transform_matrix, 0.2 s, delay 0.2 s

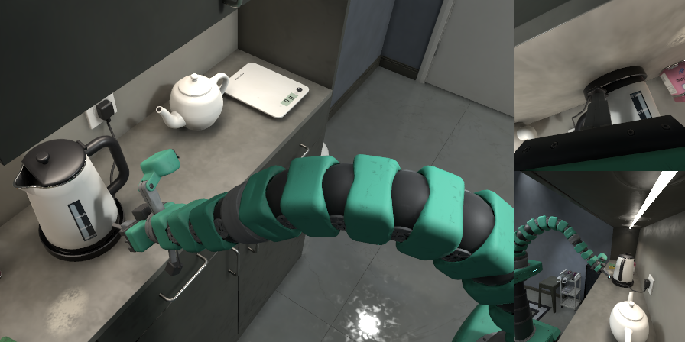R 799 156 53, 79 4 -62, 6 99 14, 0. Camera 267 493 882, 36 -56 -74, -82 -57 3
matrix: -0.615 0.060 0.786 0.799 0.146 0.989 0.038 0.156 -0.775 0.138 -0.617 0.053; gripper: 0.000

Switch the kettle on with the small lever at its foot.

matrix: -0.618 0.061 0.784 0.784 0.147 0.988 0.038 0.156 -0.773 0.139 -0.619 0.083
